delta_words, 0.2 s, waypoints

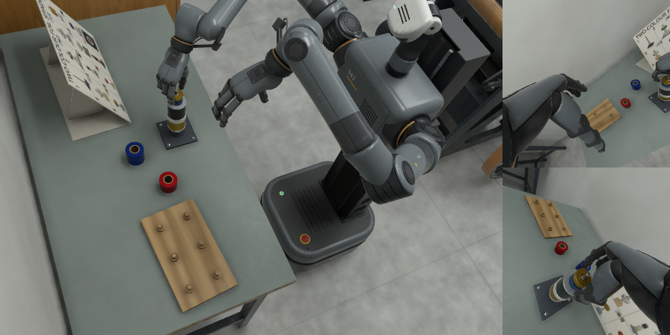R -78 1069 856, 1 100 0, -48 0 -88, 29, tips 17 15 124, 26 78 125, 6 44 74, -13 40 67. L 92 823 641, 0 100 0, 91 0 41, 96, tips 17 13 122, 29 -106 123, 6 -107 125, -18 -107 121. Base. Camera 2058, 12 86 50, 99 -14 0

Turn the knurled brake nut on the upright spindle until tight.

R left 1 up 1 near 2 ccw 23 open 1t500500500i500500500m500500500r500500500 L right 0
